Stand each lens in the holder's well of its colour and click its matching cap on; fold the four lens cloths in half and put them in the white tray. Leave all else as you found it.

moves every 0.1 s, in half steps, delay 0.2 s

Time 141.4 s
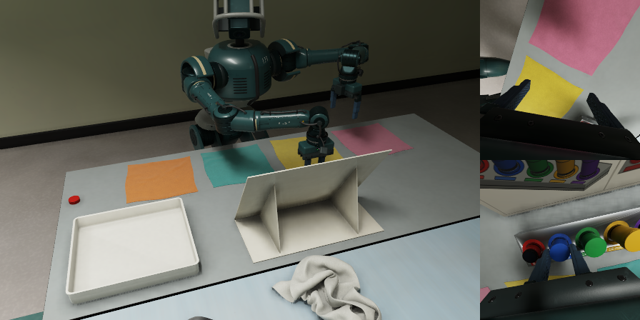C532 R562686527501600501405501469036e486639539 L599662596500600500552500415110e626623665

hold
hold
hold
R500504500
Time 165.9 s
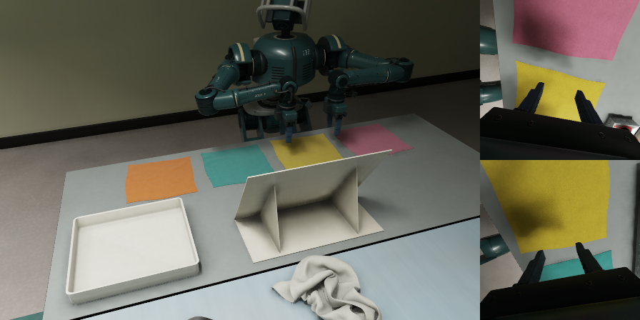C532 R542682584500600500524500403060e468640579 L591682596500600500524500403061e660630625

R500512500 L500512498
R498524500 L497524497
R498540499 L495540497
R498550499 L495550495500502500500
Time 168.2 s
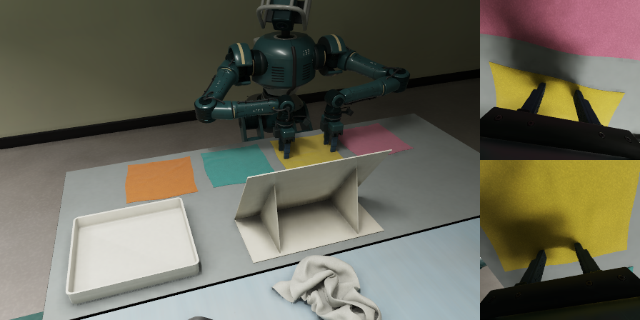C532 R542700584501600499524499403055e465649582 L589701594500600499523499403055e658640624

hold
hold
hold
R500506500500500500492 L502504500500500502493
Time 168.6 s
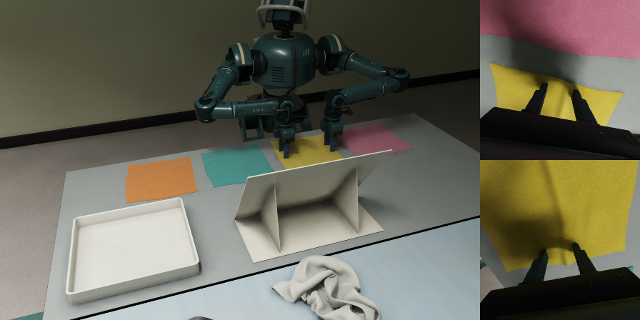C532 R542700584501600499524499403048e465649582 L589701594500600499523499403047e658640624

hold
L500504500500500500500
hold
hold
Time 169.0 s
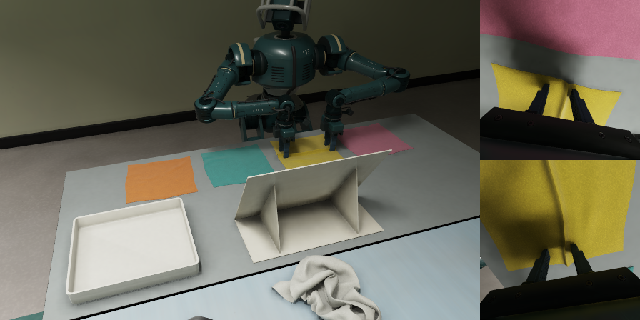C532 R542700584501600499524499403041e465649582 L589701594499600499523500403041e658640624

R500506498500500500492 L500504500500500500493
hold
hold
hold
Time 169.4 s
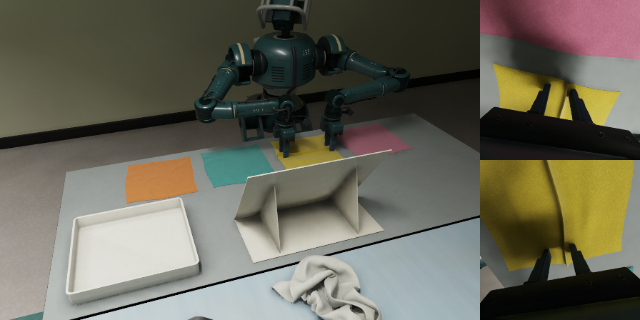C532 R542700584501600499524499403034e465649582 L589701594500600499523499403035e658640624

R498506500500500500493 L502504500500500500492
hold
hold
hold
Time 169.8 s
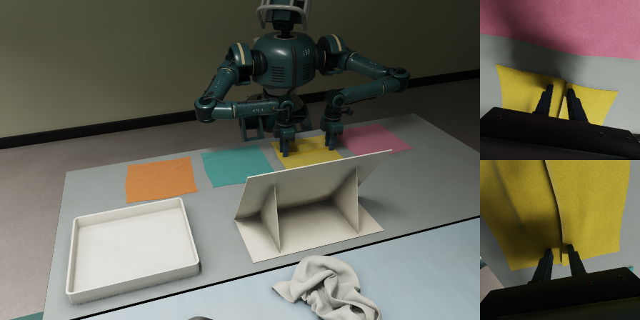C532 R542700584501600499524499403028e465649582 L589701594500600499523499403027e658640624

R500506498500500500492 L501504498500500500493
hold
L500504500
hold
hold
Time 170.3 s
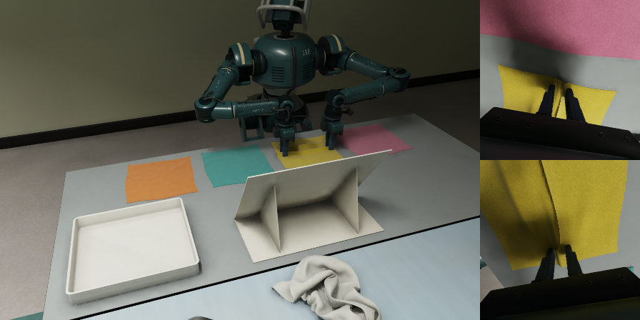C532 R542700584501600499524499403021e465649582 L589701594500600499523499403021e658640624

R500506498500500500492 L500504500502500500493
hold
L502504500500500500500
hold
L500504500500500500497
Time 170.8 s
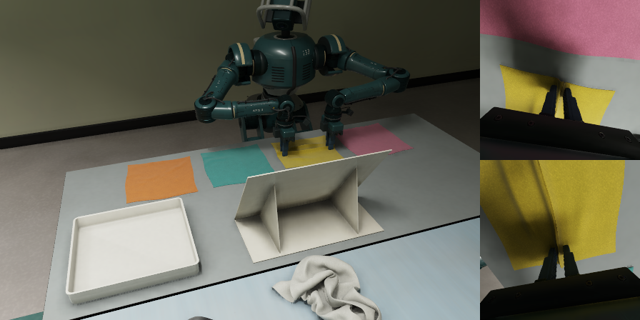C532 R542700584501600499524499403014e465649582 L589701594500600499523499403014e658640624

R498506500500500502495 L500504500500500500492
L500504500500500500497
R500506498500500500497
hold
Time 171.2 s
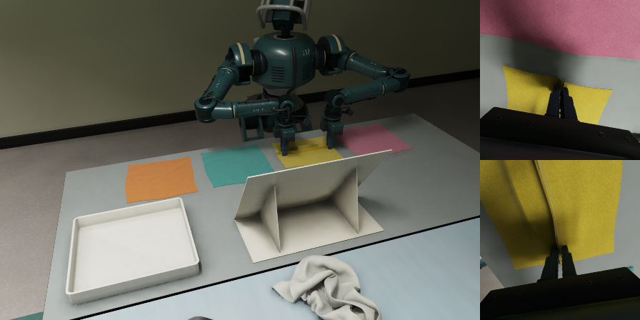C532 R542700584500600499524499403009e465649582 L589701594500600499523499403006e658640624

R500506498500500500505
hold
hold
hold
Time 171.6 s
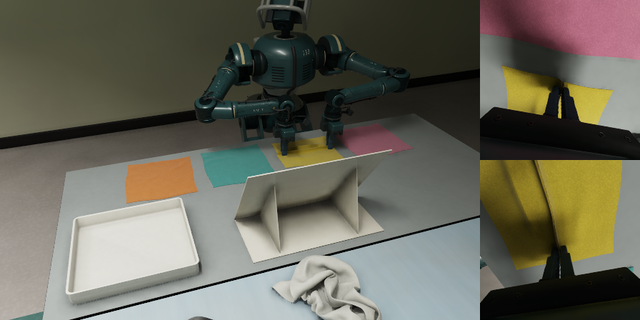C532 R542700584501600499524499403007e465649582 L589701594500600499523499403007e658640624

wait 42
R498506500500500500495 L500504500502500500495
hold
hold
hold
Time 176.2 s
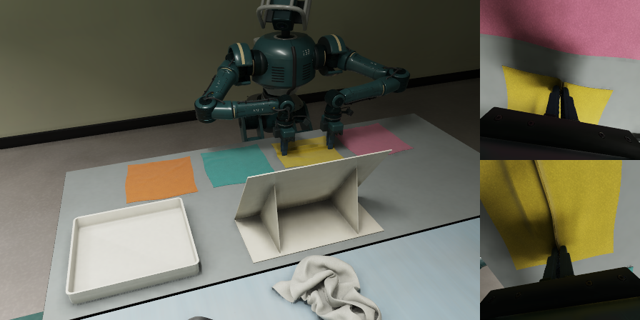C532 R542700584501600499524499403003e465649582 L589701594500600499523499403003e658640624

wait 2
R500506500502500500515 L500504500500500500514
R500506498502500500508 L500504500500500500508
hold
R498506500
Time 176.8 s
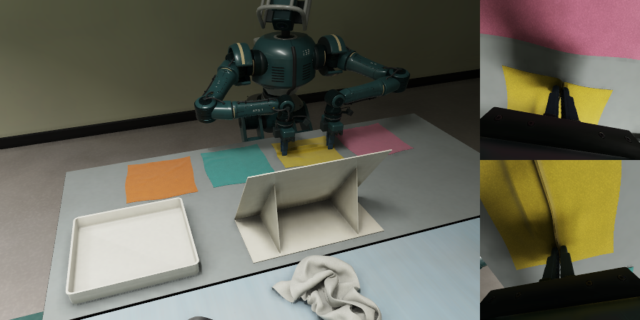C532 R542700584501600500524500403010e465649582 L589701594500600499523499403014e658640624

hold
hold
R498506500500500502509 L502504500500500502508
hold
hold
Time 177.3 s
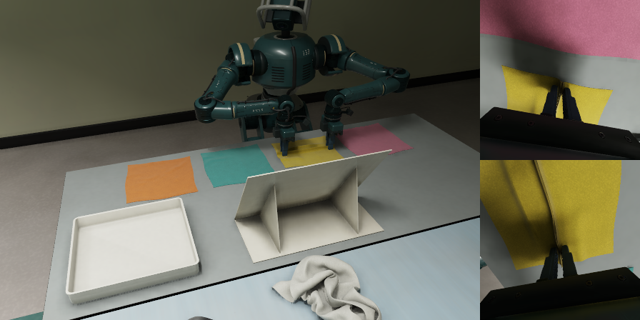C532 R542700584501600500524499403013e465649582 L589701594500600499523499403016e658640624

L500504502
R500506498500502500510 L500504502502500500509
hold
R500506498500500500500
